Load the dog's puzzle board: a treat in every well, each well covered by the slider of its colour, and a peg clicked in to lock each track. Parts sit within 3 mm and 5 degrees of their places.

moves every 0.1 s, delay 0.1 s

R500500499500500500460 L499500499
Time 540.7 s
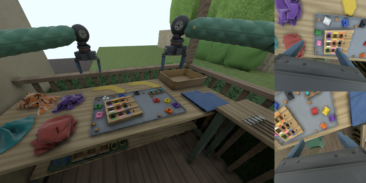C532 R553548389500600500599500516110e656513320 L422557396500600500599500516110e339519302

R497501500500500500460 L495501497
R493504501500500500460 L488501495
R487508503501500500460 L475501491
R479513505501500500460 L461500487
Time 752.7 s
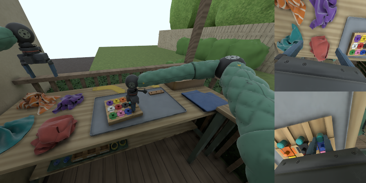C532 R492618375500600500538500408023e614538361 L361557377500600500599500516110e314531264

R501511499
R501513499e497504502
R501515499
R501515499
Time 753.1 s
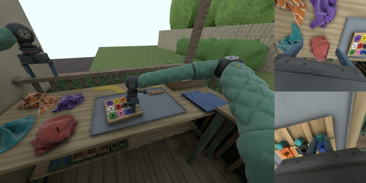C532 R492620375500600501538500408023e614538361 L361557377500600500599500516110e314531264

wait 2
R501508499
R501505499
R501502499
R501500499
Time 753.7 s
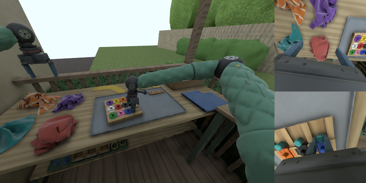C532 R492621375500600500538500408023e614538361 L361557377500600500599500516110e314531264

hold
hold
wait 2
R501500499500500500510
R501500499500500500507
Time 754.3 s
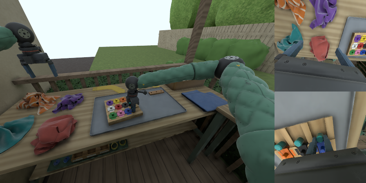C532 R492620374500600500538500408023e614538361 L361557377500600500599500516110e314531263

hold
R501500499
R501497499
R501492499
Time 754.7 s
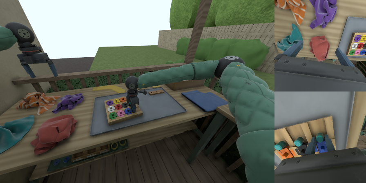C532 R492620374500600500538500408030e614538361 L361557377500600500599500516110e314531264

R501482500
R501470500
R506463500500500500540e505483494
R514459502500500500540e514479489
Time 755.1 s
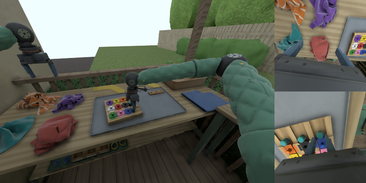C532 R492612374500600500538500408030e615535360 L361557377500600500599500516110e314531263

R524464505500500500540
R535473508500500500540
R542480509500499500536
R544483510e535500478
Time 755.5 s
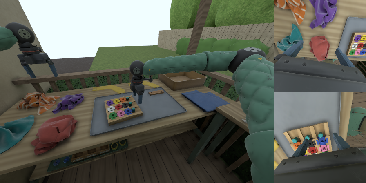C532 R502597377500600500538500408094e625528353 L362557377500600500599500516110e314531264

R540485509500500500500e529499480
R533488507e524500483
R525491505
R517495503
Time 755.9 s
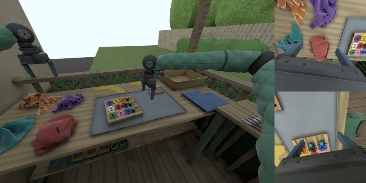C532 R517590381500600500539500408110e639528343 L361557377500600500599500516110e314531264

R509497501
hold
R501500499
hold
